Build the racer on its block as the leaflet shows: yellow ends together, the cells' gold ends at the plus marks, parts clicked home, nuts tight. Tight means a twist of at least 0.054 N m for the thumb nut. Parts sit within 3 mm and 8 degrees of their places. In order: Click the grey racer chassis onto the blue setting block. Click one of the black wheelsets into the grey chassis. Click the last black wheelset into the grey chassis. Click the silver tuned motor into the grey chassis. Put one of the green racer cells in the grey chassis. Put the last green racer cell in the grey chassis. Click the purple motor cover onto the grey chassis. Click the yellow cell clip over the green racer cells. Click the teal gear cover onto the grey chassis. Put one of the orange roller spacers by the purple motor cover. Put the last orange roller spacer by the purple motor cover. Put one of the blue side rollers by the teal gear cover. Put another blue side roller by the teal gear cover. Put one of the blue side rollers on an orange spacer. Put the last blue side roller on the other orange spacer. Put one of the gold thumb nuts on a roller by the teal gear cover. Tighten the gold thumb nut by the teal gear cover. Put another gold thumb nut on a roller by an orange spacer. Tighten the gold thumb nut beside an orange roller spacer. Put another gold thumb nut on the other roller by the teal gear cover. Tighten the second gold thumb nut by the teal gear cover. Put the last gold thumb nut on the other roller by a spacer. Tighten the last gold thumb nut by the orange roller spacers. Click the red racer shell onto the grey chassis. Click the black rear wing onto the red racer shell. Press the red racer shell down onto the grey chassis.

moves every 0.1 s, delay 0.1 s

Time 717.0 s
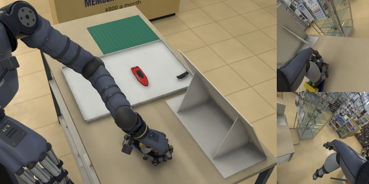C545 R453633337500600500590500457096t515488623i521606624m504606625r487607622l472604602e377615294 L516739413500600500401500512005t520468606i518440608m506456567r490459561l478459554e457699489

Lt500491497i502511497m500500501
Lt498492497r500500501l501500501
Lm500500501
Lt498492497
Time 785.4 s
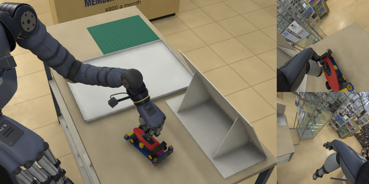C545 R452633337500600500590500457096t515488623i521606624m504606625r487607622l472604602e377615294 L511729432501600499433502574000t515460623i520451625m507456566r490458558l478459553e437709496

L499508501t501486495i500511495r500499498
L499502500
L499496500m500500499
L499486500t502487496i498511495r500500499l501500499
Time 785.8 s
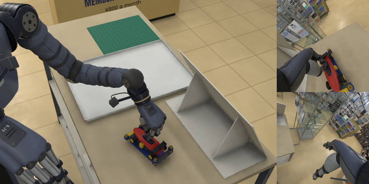C545 R453633337500600500590500457096t515488623i521606624m504606625r487607622l472604602e377615294 L511729432500600500433500574000t514458623i522451625m507455563r490457557l478458552e438709496

L499473502i498512495
L496463506t502492498i498510496e510494501
L491457514t500515504i496490503m500501504r500502502l500500502
L487455521t500543503i496460503m500501506r500502506l501502506
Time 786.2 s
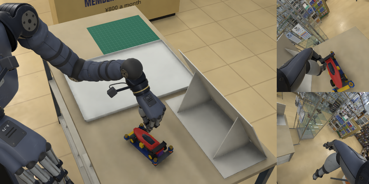C545 R453633336500600500590500457096t515488623i521606624m504606625r487607622l472604602e377614294 L509714435500600500433501574000t514460624i519449626m507455564r490458556l478458551e442706498

L485456524t501550500i497448499m500502508
L486462522t501540496i498458496m500501507l500501503
L489472516m500500505r500500502l500500502
L493482510r500500502
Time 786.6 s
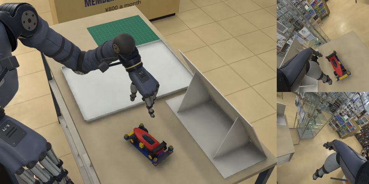C545 R453633337500600500590500457096t515488623i521606624m504606625r487607622l472604602e377614294 L503698443501600499433501574068t515510624i515397625m507457573r490459562l479460556e445702503

L497492505i500497499r500500502l500500502
Lr500500502l500500502
Lr500500502
Ll500501501
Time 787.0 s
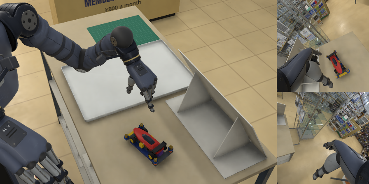C545 R453633337500600500590500457096t515488623i521606624m504606625r487607622l472604602e377614294 L502696445500600500433500574072t515512623i515394624m507457574r490459565l478460559e446702504

hold
hold
hold
hold
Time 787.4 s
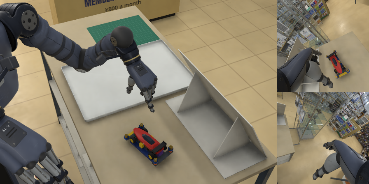C545 R453633337500600500590500457096t515488623i521606624m504606625r487607622l472604602e377614294 L502696445500600500433500574072t515513623i515394624m507457574r490459565l478461559e446702504

hold
hold
hold
hold
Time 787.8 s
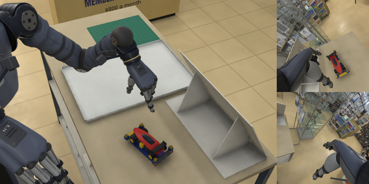C545 R453633337500600500590500457096t515488623i521606624m504606625r487607622l472604602e377614294 L502696445500600500433500574072t515513623i515394624m507457574r490459565l478461559e446702504

done
